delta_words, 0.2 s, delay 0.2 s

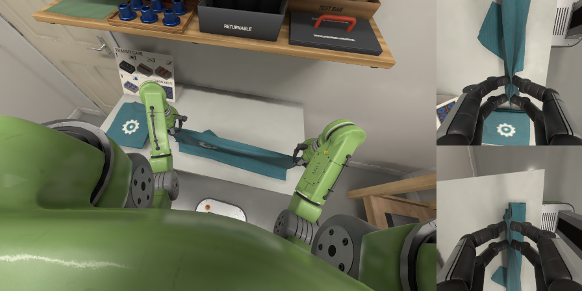R 364 608 244, 3 99 12, -27 13 -96, 1, tips 18 -10 144, 18 7 143, -18 8 144, -18 -8 144. L -209 608 404, 4 99 12, -27 13 -95, 1, tips 18 10 144, 18 -7 143, -18 -10 144, -18 9 144. Base. Camera 831, 0 89 45, 100 0 0

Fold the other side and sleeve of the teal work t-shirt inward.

R right 4 down 6 away 14 tipnear 1 close 1t500523487i500469480m500467478r500533479 L right 4 down 6 away 14 tipnear 1 close 1t500478487i500531479m500534478r500467478 B500500500
